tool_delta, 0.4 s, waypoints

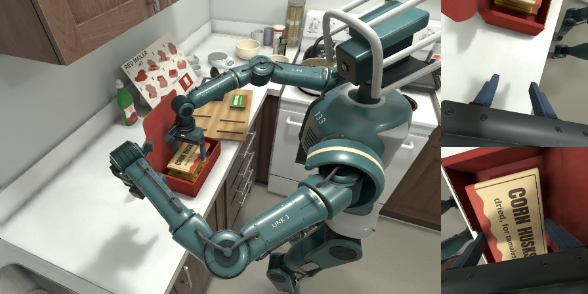R -136 701 713, 0 100 -1, -93 0 37, 101. L -206 629 467, 8 97 21, 93 0 -37, 55. Base. Camera 788, -2 69 73, 100 3 0

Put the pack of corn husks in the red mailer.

R499503547500500500490 L500500500 B500500500
